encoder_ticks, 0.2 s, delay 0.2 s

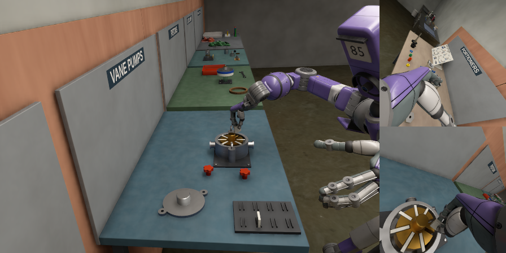R joints 134 67 -100 113 -124 93 -91, 528 -362 128, 0 -7 -100, 70 -72 5, 4, tips 15 37 125, 23 56 126, 6 55 127, -10 42 57. L joints 115 109 -38 140 -111 80 -26, 400 406 397, 95 -20 -22, -14 -95 29, 96, tips 15 12 123, 21 -106 124, 4 -106 125, -13 -107 122. Torso joints 370. Base. Camera 572 873 698, 13 -90 -42, -99 -12 -6
3574,2811,914,3333,635,3111,1012,4,15,37,125,23,56,126,6,55,127,-10,42,57,3354,3291,1617,3646,782,2960,1749,96,15,12,123,21,-106,124,4,-106,125,-13,-107,122,370,0,0,2048

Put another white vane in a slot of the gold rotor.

3568,2811,910,3340,624,3107,1017,0,15,45,123,23,52,124,6,51,125,-10,42,58,3354,3291,1617,3646,781,2960,1749,96,15,12,123,21,-106,124,4,-106,125,-13,-107,122,370,0,0,2048
